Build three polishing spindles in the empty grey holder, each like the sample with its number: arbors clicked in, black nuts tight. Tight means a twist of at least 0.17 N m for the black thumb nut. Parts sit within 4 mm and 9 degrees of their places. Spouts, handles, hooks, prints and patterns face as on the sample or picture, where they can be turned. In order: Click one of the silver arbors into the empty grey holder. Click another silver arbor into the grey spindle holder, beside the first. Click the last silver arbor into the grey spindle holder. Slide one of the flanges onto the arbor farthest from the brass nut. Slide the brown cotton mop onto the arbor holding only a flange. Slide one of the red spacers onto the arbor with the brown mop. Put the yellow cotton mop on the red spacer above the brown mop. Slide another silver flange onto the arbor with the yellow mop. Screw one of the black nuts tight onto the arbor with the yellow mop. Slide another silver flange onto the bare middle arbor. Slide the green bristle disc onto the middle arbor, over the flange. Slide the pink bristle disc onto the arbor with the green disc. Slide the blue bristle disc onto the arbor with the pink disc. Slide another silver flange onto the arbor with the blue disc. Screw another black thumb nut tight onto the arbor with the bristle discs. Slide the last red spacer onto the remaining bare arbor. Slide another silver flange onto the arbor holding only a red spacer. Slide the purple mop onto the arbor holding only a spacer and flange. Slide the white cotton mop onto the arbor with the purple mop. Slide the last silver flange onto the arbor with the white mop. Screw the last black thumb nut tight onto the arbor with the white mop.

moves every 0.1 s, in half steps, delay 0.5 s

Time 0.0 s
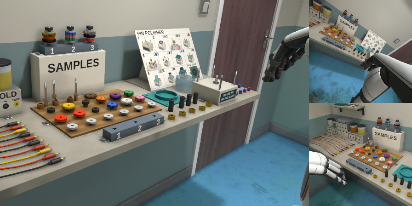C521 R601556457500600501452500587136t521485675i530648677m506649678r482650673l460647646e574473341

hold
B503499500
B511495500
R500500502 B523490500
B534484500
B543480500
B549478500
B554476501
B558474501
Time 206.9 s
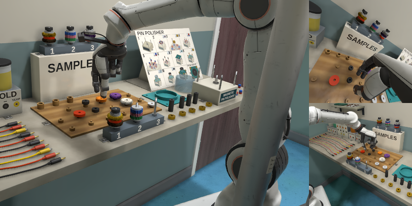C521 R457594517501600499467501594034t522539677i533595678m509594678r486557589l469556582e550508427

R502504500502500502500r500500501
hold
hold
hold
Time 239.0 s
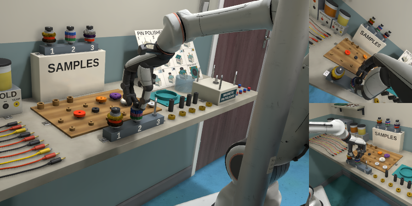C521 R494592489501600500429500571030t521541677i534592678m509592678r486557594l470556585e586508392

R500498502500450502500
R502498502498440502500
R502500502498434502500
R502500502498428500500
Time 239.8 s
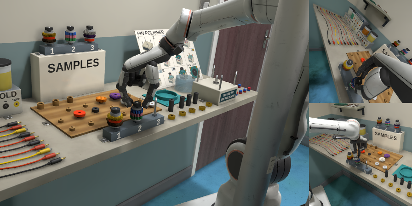C521 R494591490500600501400500503030t521541677i534592678m509592678r486557594l470556585e573505406

R500502502496414498500
R500502502498430496500
R500500500498456496500
R500498498498482498500
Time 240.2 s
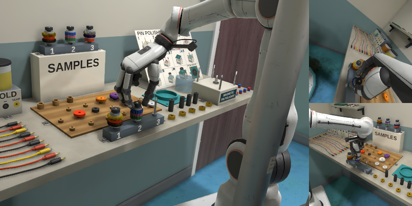C521 R494591490499600502417500444030t521541677i534592678m509592678r486557594l470556585e563505424

R502500500498496498500
hold
hold
hold
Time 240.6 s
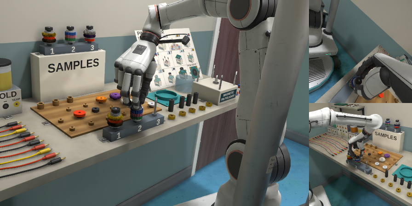C521 R494591490499600502463501407030t521541677i534592678m509592678r486557594l470556585e555509436

R504498498500506500500t500504500i500497500m500496500
R504498498500512500500t500505500i500495500m500494500
R502498498500514500500t500505500
R502498498500516500500t500500499i500495500m500494500
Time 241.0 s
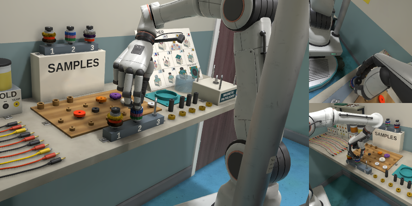C521 R494592490500600500467500406030t521541677i534592678m509592678r486557594l470556585e554509437

R502498498500520500500i500495500m500494500
R502498498500526500500i500495500m500499499
R502498498500542502500t501500500i499495500
R504498498502558502500t501506499i499497499m500495498l500500499
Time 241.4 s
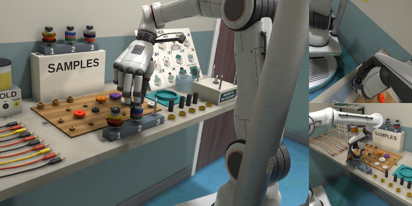C521 R494592490500600500462500408023t521544677i534589678m509588678r486557594l470556585e555509436

R504498498502578500500t502520495i498492497m499487496r500500496l500500497
R502498500502592500500t503532489i497486494m499481493l501501496
R504498500504592502500t504535487i497484494m499480491r500500496l501501496
R504498498504584502500t504535487i497484494m499479490r500500496l501501496
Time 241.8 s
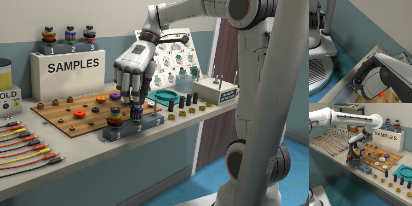C521 R494592490501600500446500416021t521542676i534583678m509586678r486557594l470556585e558507432

R504500498504580500500r500500496
R502500498504570500500m498478490r499501496l501501497
R504500498504560500500r499501496l500501497
R504500498502554500500
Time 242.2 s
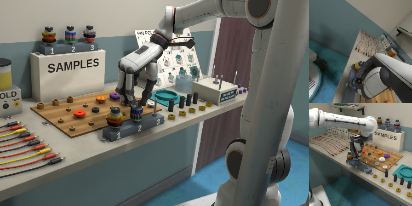C521 R494592490501600499408500461017t521545676i534581677m509585679r486557590l470556581e568504416

R504500498502554498500m500478489r500501496l500501497
R502500498502550498500
R502500498502546498500t507534487m499477489r500501497l500501497
R504500498500544498500r500502498
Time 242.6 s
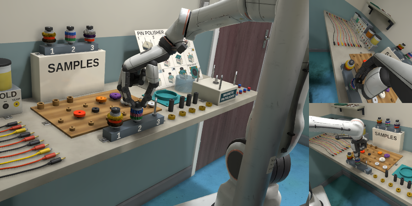C521 R494592490500600499401500516016t519545676i534580677m508585679r486557586l470557577e576505400

R502500498500542498500
R502500498500542498500
R502500498500542496500r499502499
R502500498500542496500
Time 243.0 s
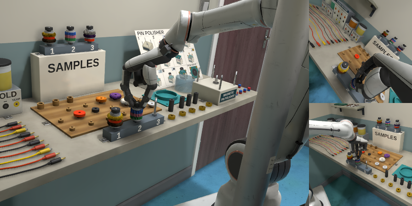C521 R494591490499600500415499553016t519546676i534580677m510586679r486558581l469559574e583508393

R502500498500542498500
R502500498500544498500
R502500498500546498500
R502500498498554498500
